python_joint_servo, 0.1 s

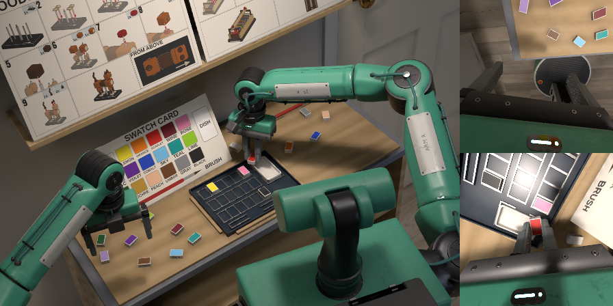R joints 110 16 -112 78 -60 79 94, 643 -36 56, -11 9 -99, 64 77 0, 18. L joints 107 72 -77 126 113 -110 59, 401 341 167, 0 0 -100, 0 -100 0, 110. Torso joints 440. Base. Camera -605 333 1331, 70 -17 -70, -32 -95 -8
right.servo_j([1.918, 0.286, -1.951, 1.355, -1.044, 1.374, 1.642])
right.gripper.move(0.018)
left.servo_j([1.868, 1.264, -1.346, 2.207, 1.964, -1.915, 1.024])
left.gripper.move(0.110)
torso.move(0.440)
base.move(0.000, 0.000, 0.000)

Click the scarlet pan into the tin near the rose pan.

right.servo_j([1.913, 0.285, -1.928, 1.394, -1.052, 1.394, 1.532])
right.gripper.move(0.009)
